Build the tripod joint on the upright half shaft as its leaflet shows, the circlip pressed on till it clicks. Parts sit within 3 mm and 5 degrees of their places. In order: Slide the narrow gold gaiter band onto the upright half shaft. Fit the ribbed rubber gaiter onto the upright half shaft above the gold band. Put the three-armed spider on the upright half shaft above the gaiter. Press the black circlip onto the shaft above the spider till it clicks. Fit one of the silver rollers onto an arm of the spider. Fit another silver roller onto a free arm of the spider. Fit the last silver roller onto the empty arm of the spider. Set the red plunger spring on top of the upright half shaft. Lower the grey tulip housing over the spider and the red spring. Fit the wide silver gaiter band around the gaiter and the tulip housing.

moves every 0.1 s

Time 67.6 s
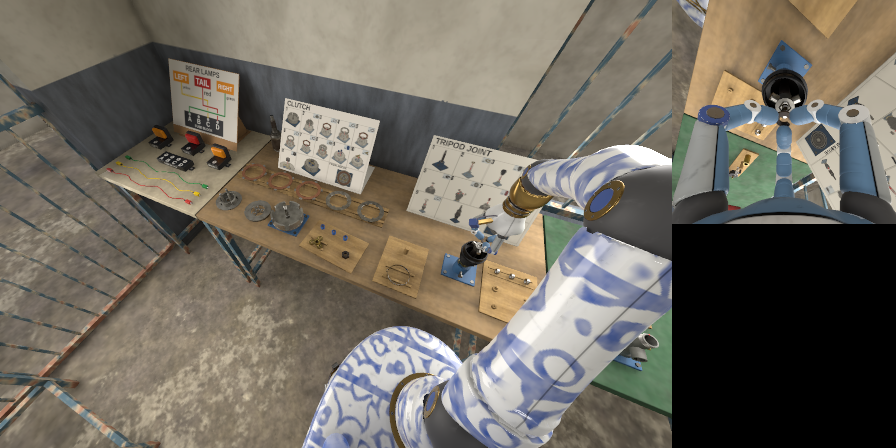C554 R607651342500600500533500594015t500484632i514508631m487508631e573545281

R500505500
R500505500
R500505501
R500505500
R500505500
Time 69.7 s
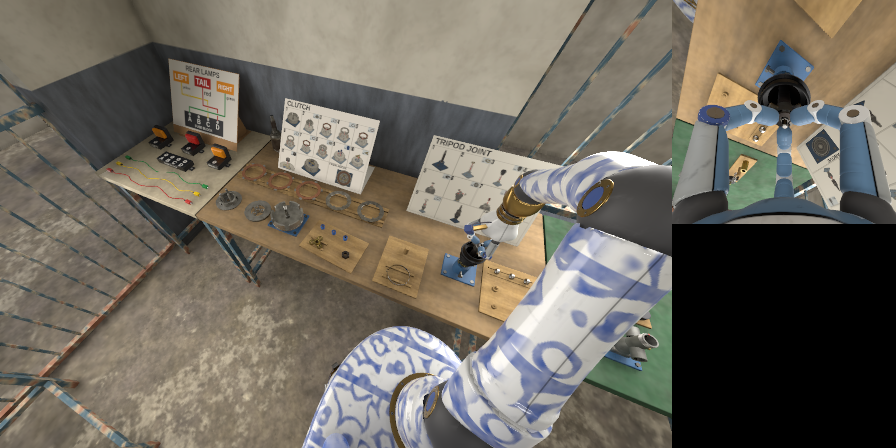C554 R607658342500600501533499594015t500485631i514508631m487508631e575547284

R499508499t500508495
R499510499
R499513499t500508496i489493492m512493492
R499514500
R499514500
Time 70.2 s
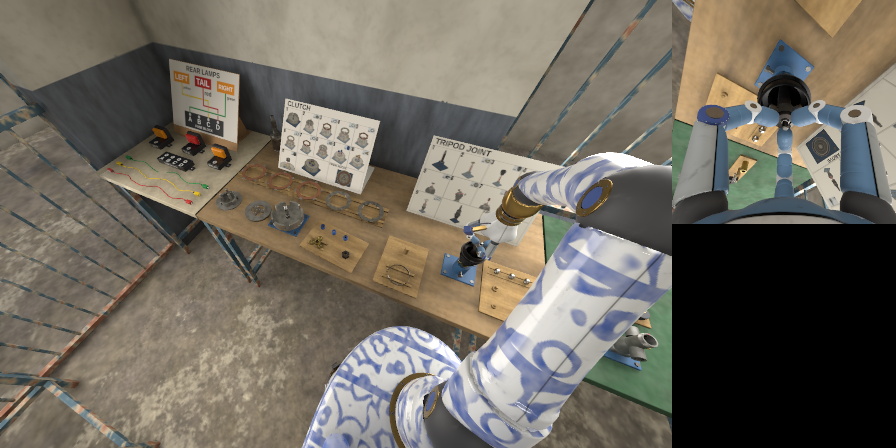C554 R607659343501600501533499594016t500485629i514509629m487509630e575547285

R499512500
R499505500
R499498500
R499497500
hold
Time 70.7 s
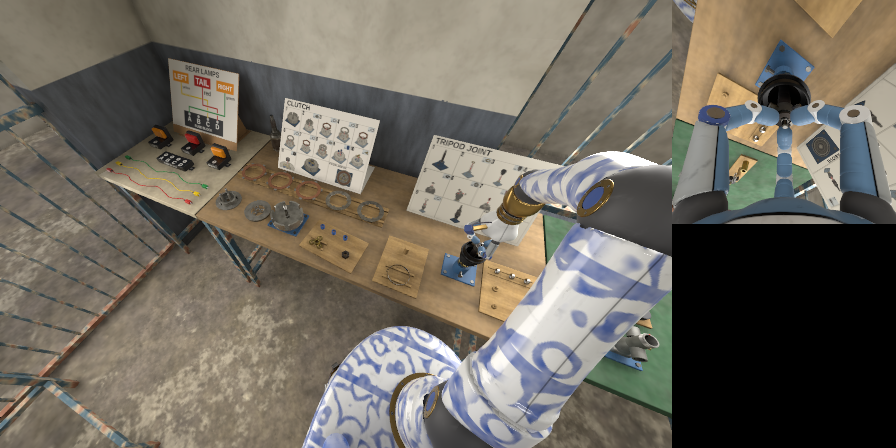C554 R607658342500600500533500594015t500485631i514509631m487508631e574547284

hold
Rt500506496i491494494m509494494
Rt500502499i497498498m503498498
Rt500499500i501500500m499500500
Rt500498500i501501500m499501500
Rt500497500i502501500m498501500
Rt500497500i503502500m498501500
Rt500494500i505503500m495503500
